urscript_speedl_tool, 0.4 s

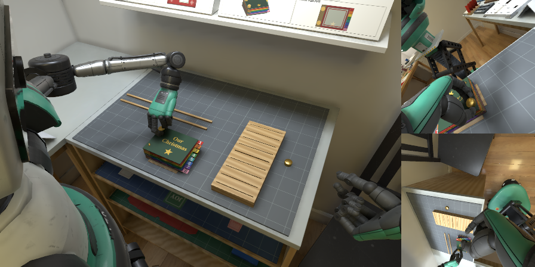R 239 430 279, -43 13 90, 9 99 -10, 6, tips 15 32 124, 15 63 126, 7 44 74, -10 40 66, -21 39 60. L -161 597 624, 0 100 -1, 46 1 89, 20, tips 15 -30 124, 24 -65 125, 6 -64 125, -10 -40 58, -22 -39 53. Base. Camera 667, -4 71 70, 100 6 0

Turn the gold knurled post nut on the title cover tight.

speedl(in_tool([0.000, 0.000, 0.000, 0.00, 0.00, 0.00]), a=5) # right
rq_move(238) # right
set_thumb([0.000, 0.000, 0.000]) # right
set_index([0.000, 0.000, 0.000]) # right
set_middle([0.000, 0.000, 0.000]) # right
set_ring([0.000, 0.000, 0.000]) # right
set_little([0.000, 0.000, 0.000]) # right
speedl(in_tool([0.002, 0.000, 0.002, -0.02, -0.01, -2.04]), a=5) # left
rq_move(190) # left
set_thumb([0.000, 0.002, 0.000]) # left
set_index([0.000, -0.006, 0.001]) # left
set_middle([0.000, -0.006, 0.001]) # left
set_ring([0.000, 0.000, 0.005]) # left
set_little([0.002, 0.000, 0.002]) # left
set_base([0.000, 0.000, 0.000])
